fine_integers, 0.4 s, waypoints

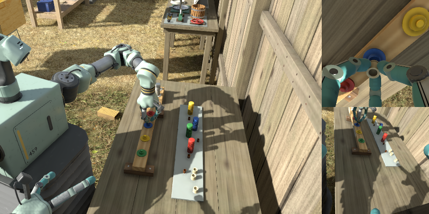R 363 -162 280, 15 92 -35, 97 -20 -12, 142, tips 0 -82 147, 71 41 147, -71 41 147. L 315 408 92, 0 1 -100, 2 -100 -1, 12, tips 0 11 145, 14 -8 146, -12 -7 146. Base. Camera 711 -477 877, -29 75 -59, 92 38 4
36267,-16214,28017,-16689,-12481,-10404,14210,0,-8182,14668,7068,4080,14675,-7070,4080,14674,31518,40781,9199,-31294,-289,-57,1173,0,1140,14528,1408,-774,14629,-1212,-726,14584,0,0,0

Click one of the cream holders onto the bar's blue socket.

36220,-16258,28030,-16687,-12485,-10412,14210,0,-8180,14669,7068,4079,14675,-7068,4079,14675,31461,40798,7320,-31386,-351,-73,958,0,-672,13437,-1386,685,12623,1566,338,12770,-25,-4,-1
